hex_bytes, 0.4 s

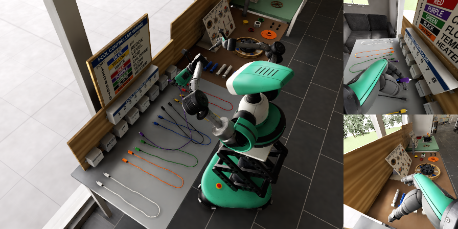R 289 1090 1437, -60 71 37, 52 0 85, 96, tips 15 -12 123, 21 106 124, 4 106 125, -13 107 122, -28 104 102. L -1 1077 1075, -50 76 41, 50 -13 86, 2, tips 16 -34 124, 17 -58 125, 6 -45 63, -10 -42 56, -22 -42 51. Base. Camera 1353, 0 79 61, 100 0 0

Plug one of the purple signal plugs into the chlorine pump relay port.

8008008008008008000008008008008008008008008008008008008008008008005E6AAFAE17B48167A3FFF800800800800800800800800800800800800800800800800800800
